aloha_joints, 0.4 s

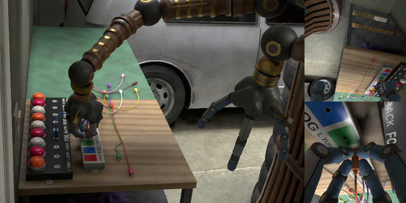R joints 21 80 -107 72 79 -90 120, 742 -164 55, -11 -33 -94, 43 -87 25, 17, tips 0 -18 179, 18 0 179, 1 19 179, -20 0 179. L joints 99 97 -84 143 -75 77 102, 394 367 322, 5 -20 -98, 53 83 -15, 195, tips 0 110 179, 110 0 179, 0 -110 179, -110 0 179. Torso joints 453. Base. Camera 891 1336 885, -23 -88 -42, -97 21 10
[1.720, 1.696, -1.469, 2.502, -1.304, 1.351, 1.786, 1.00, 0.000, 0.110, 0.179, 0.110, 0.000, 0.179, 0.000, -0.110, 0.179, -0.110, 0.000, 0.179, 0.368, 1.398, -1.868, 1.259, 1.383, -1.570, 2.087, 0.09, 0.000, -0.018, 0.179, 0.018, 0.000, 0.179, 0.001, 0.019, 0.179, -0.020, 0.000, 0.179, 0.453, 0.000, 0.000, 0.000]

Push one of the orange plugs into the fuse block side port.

[1.721, 1.696, -1.468, 2.501, -1.304, 1.352, 1.784, 1.00, 0.000, 0.110, 0.179, 0.110, 0.000, 0.179, 0.000, -0.110, 0.179, -0.110, 0.000, 0.179, 0.549, 1.380, -1.811, 1.430, 1.378, -1.394, 2.077, 0.01, 0.000, -0.018, 0.179, 0.018, 0.000, 0.179, -0.009, 0.004, 0.171, -0.005, 0.009, 0.172, 0.452, 0.000, 0.000, 0.000]
